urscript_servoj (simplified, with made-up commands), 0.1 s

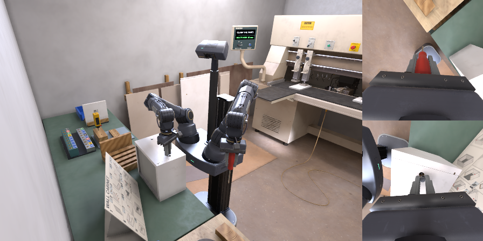R joints -22 62 59 66 -55 96 -34, 416 149 269, 0 0 -100, 94 34 0, 13. L joints 20 -11 -13 98 -19 82 13, 262 461 322, 0 0 -100, 71 -71 0, 27. Torso joints 577. Base. Camera 921 1025 946, -51 -75 -43, -83 56 -1
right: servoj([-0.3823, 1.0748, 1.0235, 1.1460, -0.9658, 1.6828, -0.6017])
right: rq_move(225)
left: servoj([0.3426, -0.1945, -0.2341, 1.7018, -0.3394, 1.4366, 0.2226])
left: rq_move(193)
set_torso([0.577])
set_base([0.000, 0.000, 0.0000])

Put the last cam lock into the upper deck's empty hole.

right: servoj([-0.3844, 1.0767, 1.0219, 1.1553, -0.9660, 1.6750, -0.5924])
right: rq_move(255)
left: servoj([0.3427, -0.1955, -0.2341, 1.7012, -0.3392, 1.4376, 0.2222])
left: rq_move(255)
set_base([0.000, 0.000, 0.0001])
